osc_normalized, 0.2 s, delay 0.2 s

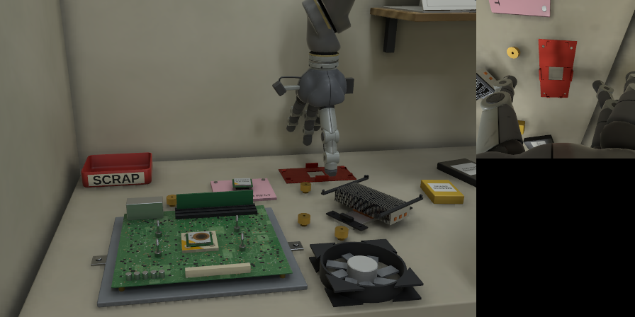R 589 -228 60, 1 -3 -100, 64 -77 3, 150, tips 0 -88 177, 30 124 157, 0 85 179, -30 124 157. Base. Camera 202 707 398, 50 -80 -34, -85 -53 0

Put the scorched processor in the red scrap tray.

[0.006, 0.160, 0.086, -0.002, 0.002, 0.321, -0.56, 0.000, 0.029, -0.003, 0.000, 0.000, 0.000, 0.000, -0.052, -0.004, 0.000, 0.000, 0.000, 0.000, 0.000, 0.000]
